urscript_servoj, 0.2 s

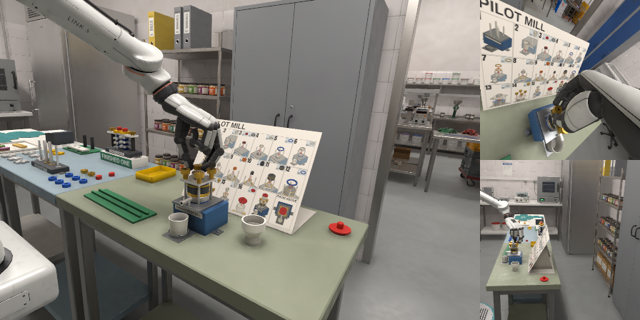R joints 6 -7 124 -50 46 53, 546 -119 167, 0 0 -100, 69 -72 0, 18, tips 20 46 176, 34 86 178, 8 85 177, -14 60 80, -31 59 72. Torso joints 514. Base. Camera 3 -631 371, 80 55 -25, 57 -82 5
servoj([0.0991, -0.1199, 2.1624, -0.8735, 0.8079, 0.9319])
rq_move(221)
set_thumb([0.020, 0.046, 0.176])
set_index([0.034, 0.086, 0.178])
set_middle([0.008, 0.085, 0.177])
set_ring([-0.014, 0.060, 0.080])
set_little([-0.031, 0.059, 0.072])
set_torso([0.514])
set_base([0.000, 0.000, 0.0000])

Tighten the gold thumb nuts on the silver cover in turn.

servoj([0.1401, -0.1423, 2.1852, -0.7616, 0.7046, 0.7601])
rq_move(215)
set_index([0.034, 0.088, 0.178])
set_middle([0.008, 0.088, 0.177])
set_little([-0.030, 0.059, 0.073])
set_base([0.000, 0.000, 0.0002])
